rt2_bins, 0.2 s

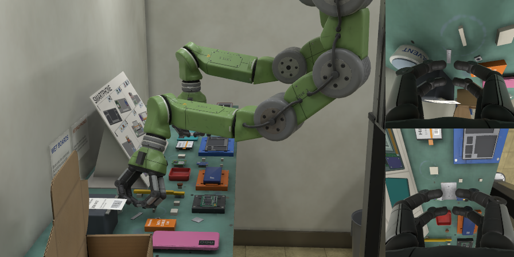R 439 -292 86, -1 1 -100, -100 0 1, 21, tips 18 -19 131, 18 18 131, -18 12 128, -18 -12 128. L 543 127 29, 25 41 -88, -91 40 -7, 12, tips 18 14 130, 18 -14 130, -18 -13 130, -18 13 130. Base. Camera 286 1303 564, 9 -96 -27, -100 -9 -2

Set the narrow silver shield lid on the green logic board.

0 128 128 128 128 128 128 242 128 128 128 128 128 128 128 128 128 128 128 128 129 126 120 128 128 128 231 128 128 128 128 128 128 128 128 128 128 128 128 128 128 128
